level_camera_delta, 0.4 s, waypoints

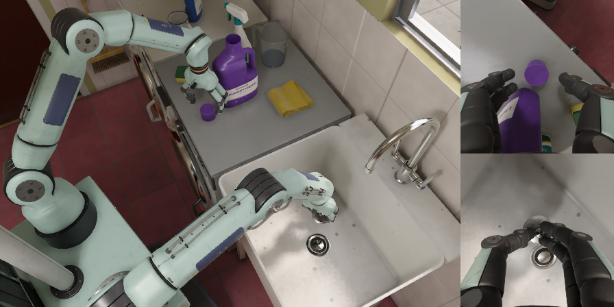R 257 1370 583, 19 97 12, 87 -11 -47, 6, tips 0 -15 176, 15 14 177, -15 14 178. L -155 1074 892, 0 100 0, -92 0 38, 83, tips 0 54 176, 15 -52 178, -15 -52 178. Camera 1998, -5 85 53, 100 6 0

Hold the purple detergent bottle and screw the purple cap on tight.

R499501493500500500494t500522489i500485494m500480491 L500504500500500500490t500495501i500505500m500505500
